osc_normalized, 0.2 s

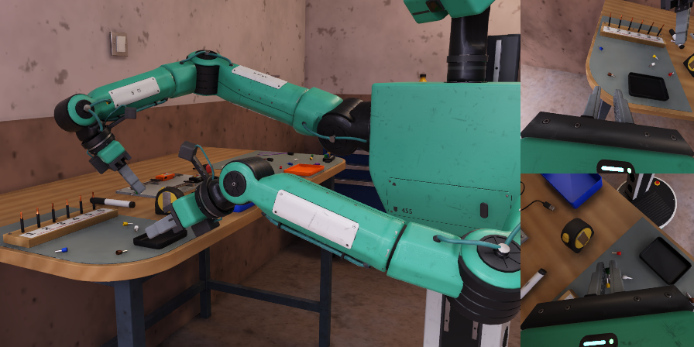R 389 -610 932, -51 27 -82, 41 91 5, 9. L 529 -387 910, 16 -85 -50, -98 -18 -1, 22. Camera 1104 266 1179, -79 -59 -19, -60 80 0

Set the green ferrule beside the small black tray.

[0.221, 0.281, 0.018, -0.043, 0.054, -0.415, 0.88, 0.003, 0.005, 0.000, 0.000, 0.000, 0.000, 0.60]
